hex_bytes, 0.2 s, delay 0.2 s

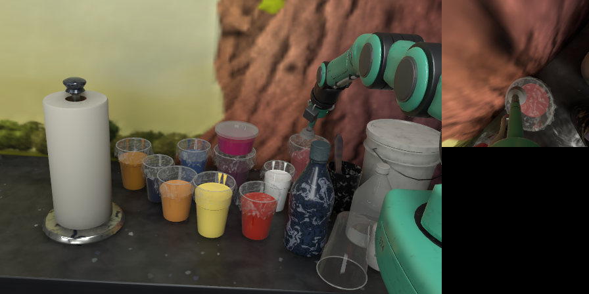R 284 464 1168, -2 82 58, 73 41 -56, 40. Camera 595, 3 40 91, 100 -7 0

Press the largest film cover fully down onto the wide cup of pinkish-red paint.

7FC802803800800800000
